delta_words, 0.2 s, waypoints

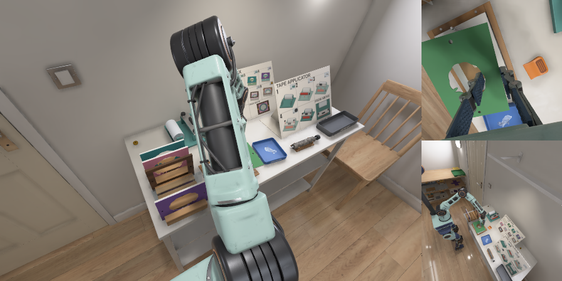R 92 657 590, 1 100 0, -38 0 93, 35. Base. Head -29 46. Camera 766, 0 72 70, 100 0 0

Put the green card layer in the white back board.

R right 0 tipaway 0 close 15 B500500500
